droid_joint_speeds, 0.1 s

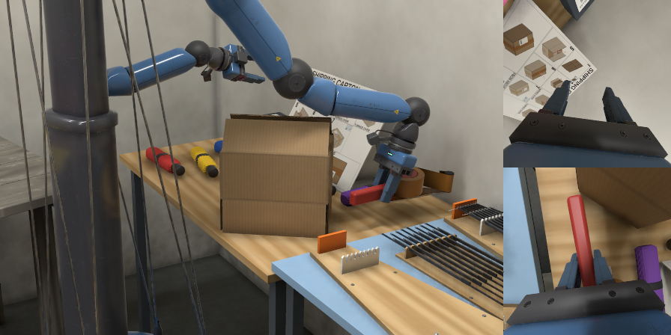R joints 46 29 51 -4 -100 -25, 367 -541 82, -29 20 -93, 38 92 8, 26. L joints -27 -1 106 -13 -34 -43, 587 -9 294, 89 -31 -32, 43 43 79, 62. Torso joints 781. Base. Camera -1321 -1345 821, 77 55 -34, 58 -81 0

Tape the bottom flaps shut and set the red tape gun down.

[0.07, 0.19, -0.01, 0.91, -0.45, 0.87, 1.00, -0.27, 0.14, 0.33, -0.03, -1.11, 0.54, 0.00, 0.000, 0.000, 0.000, 0.00]
